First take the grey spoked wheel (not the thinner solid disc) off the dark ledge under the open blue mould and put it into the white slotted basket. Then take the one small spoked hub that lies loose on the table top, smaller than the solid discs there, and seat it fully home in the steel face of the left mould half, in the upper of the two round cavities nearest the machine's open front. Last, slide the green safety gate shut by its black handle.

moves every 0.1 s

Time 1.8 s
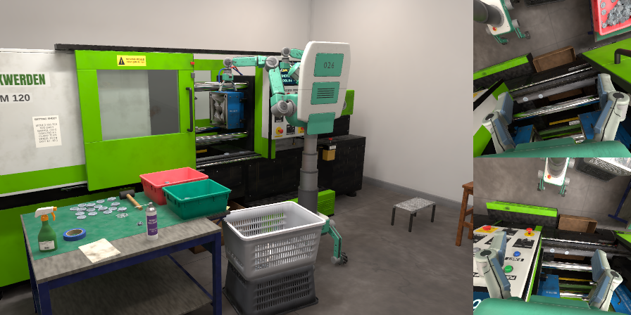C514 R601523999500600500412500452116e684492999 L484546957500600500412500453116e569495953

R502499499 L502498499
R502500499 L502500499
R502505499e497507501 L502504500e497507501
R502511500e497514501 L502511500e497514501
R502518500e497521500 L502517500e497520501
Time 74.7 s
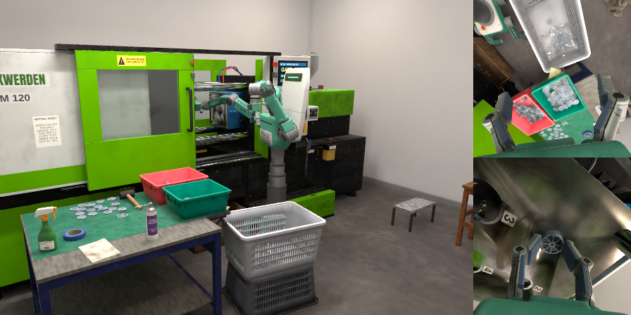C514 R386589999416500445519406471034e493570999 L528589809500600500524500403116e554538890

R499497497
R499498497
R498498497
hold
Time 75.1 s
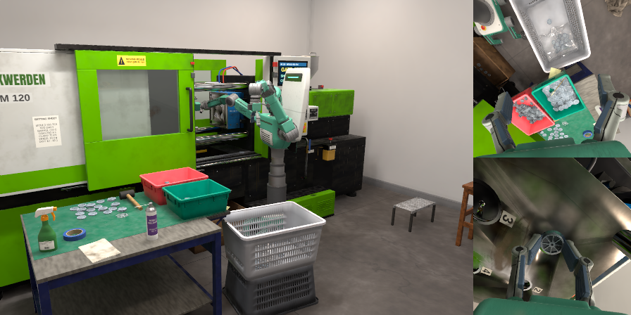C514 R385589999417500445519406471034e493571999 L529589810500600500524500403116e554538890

R498498497
hold
hold
R501498498500500500500
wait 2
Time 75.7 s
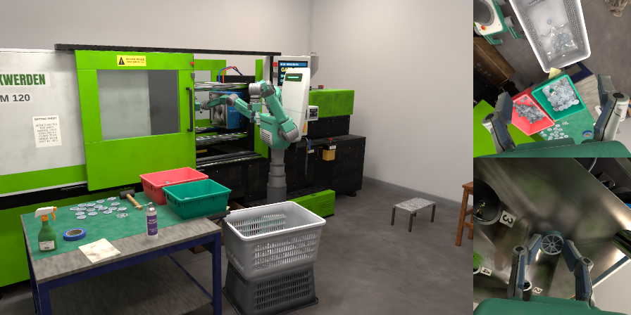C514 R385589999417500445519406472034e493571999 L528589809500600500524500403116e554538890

hold
R502498499
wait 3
R502497499500500500509
hold
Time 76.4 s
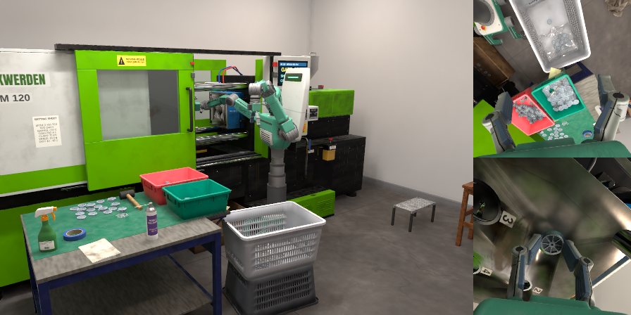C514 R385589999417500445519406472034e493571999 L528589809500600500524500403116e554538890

hold
hold
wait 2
R498495495
R496492492
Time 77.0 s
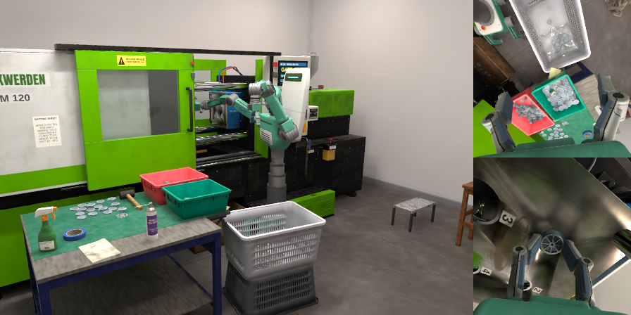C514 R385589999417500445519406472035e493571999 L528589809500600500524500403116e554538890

R496489491
R497488491
R497488491498499503500
R498488491496498506500
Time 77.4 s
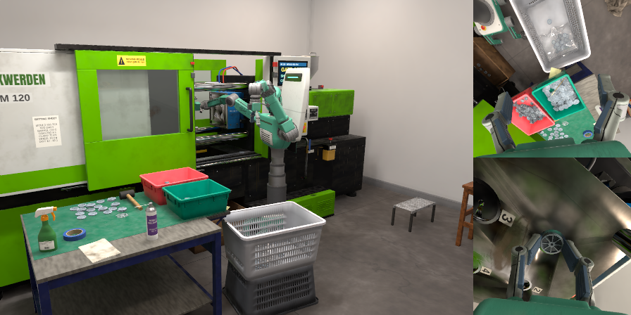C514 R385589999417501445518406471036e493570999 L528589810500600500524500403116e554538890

R498489492495497509500
R498489491495496510500
R498489491496498508500
R497488490498499505490
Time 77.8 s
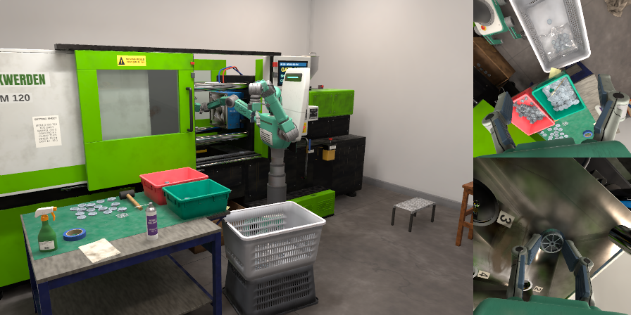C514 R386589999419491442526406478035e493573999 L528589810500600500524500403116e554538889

hold
hold
R498486489499499504490
hold
